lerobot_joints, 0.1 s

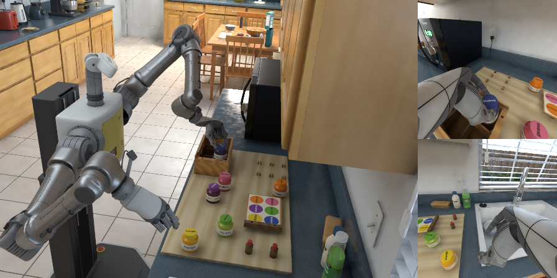R joints 3 77 43 97 -96 90 -141, 487 -540 223, 24 44 -86, 88 -47 0, 31, tips 13 18 134, 17 83 135, 7 47 81, -11 43 72. L joints 133 52 -116 127 -112 67 -12, 556 98 144, 44 -38 -81, -65 -76 0, 20, tips 14 -25 134, 17 -75 135, 7 -48 68, -11 -46 60. Torso joints 645. Base. Camera 706 -1369 907, -12 89 -45, 98 16 6
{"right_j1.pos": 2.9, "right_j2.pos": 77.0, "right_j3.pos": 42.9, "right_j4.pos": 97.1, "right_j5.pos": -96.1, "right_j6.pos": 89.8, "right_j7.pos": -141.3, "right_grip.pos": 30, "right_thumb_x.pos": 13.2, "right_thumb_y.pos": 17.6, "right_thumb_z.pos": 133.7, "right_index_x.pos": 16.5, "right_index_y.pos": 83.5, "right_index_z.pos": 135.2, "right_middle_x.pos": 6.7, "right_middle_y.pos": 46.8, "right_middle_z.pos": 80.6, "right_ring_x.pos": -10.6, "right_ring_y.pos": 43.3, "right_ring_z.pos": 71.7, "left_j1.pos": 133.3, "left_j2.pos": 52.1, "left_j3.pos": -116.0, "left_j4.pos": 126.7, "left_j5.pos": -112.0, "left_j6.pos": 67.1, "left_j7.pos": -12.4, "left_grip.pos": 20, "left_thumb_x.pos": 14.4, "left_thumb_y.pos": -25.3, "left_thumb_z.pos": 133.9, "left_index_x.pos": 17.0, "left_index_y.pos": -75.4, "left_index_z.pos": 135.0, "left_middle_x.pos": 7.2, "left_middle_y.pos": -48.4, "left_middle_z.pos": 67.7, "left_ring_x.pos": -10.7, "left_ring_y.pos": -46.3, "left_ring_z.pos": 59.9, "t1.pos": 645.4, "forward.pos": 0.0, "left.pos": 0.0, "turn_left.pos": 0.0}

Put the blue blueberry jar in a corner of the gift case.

{"right_j1.pos": 2.9, "right_j2.pos": 77.0, "right_j3.pos": 43.1, "right_j4.pos": 97.2, "right_j5.pos": -96.0, "right_j6.pos": 89.9, "right_j7.pos": -141.2, "right_grip.pos": 30, "right_thumb_x.pos": 13.4, "right_thumb_y.pos": 17.7, "right_thumb_z.pos": 133.5, "right_index_x.pos": 16.7, "right_index_y.pos": 83.5, "right_index_z.pos": 135.0, "right_middle_x.pos": 6.7, "right_middle_y.pos": 46.1, "right_middle_z.pos": 80.2, "right_ring_x.pos": -10.6, "right_ring_y.pos": 43.3, "right_ring_z.pos": 71.8, "left_j1.pos": 129.3, "left_j2.pos": 49.4, "left_j3.pos": -116.2, "left_j4.pos": 128.1, "left_j5.pos": -117.0, "left_j6.pos": 68.6, "left_j7.pos": -6.9, "left_grip.pos": 5, "left_thumb_x.pos": 16.2, "left_thumb_y.pos": -45.0, "left_thumb_z.pos": 129.0, "left_index_x.pos": 19.2, "left_index_y.pos": -56.5, "left_index_z.pos": 130.0, "left_middle_x.pos": 7.2, "left_middle_y.pos": -48.4, "left_middle_z.pos": 67.6, "left_ring_x.pos": -10.7, "left_ring_y.pos": -46.3, "left_ring_z.pos": 59.8, "t1.pos": 645.5, "forward.pos": 0.0, "left.pos": -0.1, "turn_left.pos": 0.0}
